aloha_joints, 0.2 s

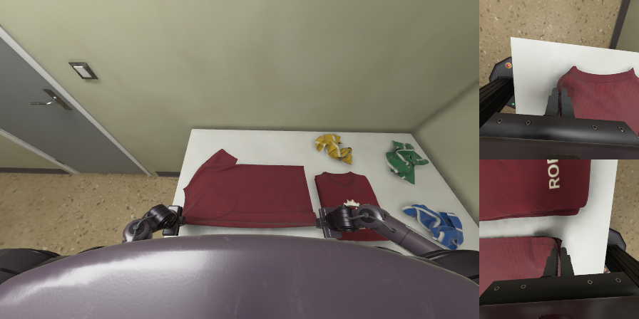R joints -29 63 -16 106 -42 -34 -4, 261 -357 870, 9 1 -100, -100 1 -9, 5. L joints -35 13 7 110 -36 -65 -54, 270 266 867, 10 0 -100, 99 -1 10, 3. Torso joints 938. Base. Head 0 57. Camera 122 -1 1635, 54 0 -84, 0 -100 0
[-0.611, 0.227, 0.119, 1.920, -0.635, -1.137, -0.934, 0.03, -0.510, 1.103, -0.285, 1.858, -0.726, -0.600, -0.064, 0.04, 0.938, 0.000, 0.000, 0.000, 0.001, 1.001]

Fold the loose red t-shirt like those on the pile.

[-0.627, 0.228, 0.106, 1.881, -0.611, -1.129, -0.955, 0.00, -0.507, 1.072, -0.321, 1.817, -0.716, -0.608, -0.094, 0.06, 0.939, 0.000, 0.000, 0.000, 0.002, 1.001]
